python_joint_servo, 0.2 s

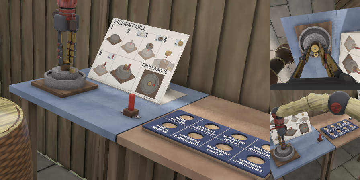R joints -22 49 23 45 0 62 125, 763 298 124, 0 0 -100, 97 -23 0, 34. Torso joints 252. Base. Camera -421 -713 545, 82 47 -33, 52 -85 8
arm.servo_j([-0.384, 0.854, 0.404, 0.789, 0.004, 1.081, 2.187])
arm.gripper.move(0.034)
torso.move(0.252)
base.move(0.000, 0.000, 0.000)

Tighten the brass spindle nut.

arm.servo_j([-0.385, 0.856, 0.403, 0.788, 0.002, 1.082, 2.193])
arm.gripper.move(0.045)
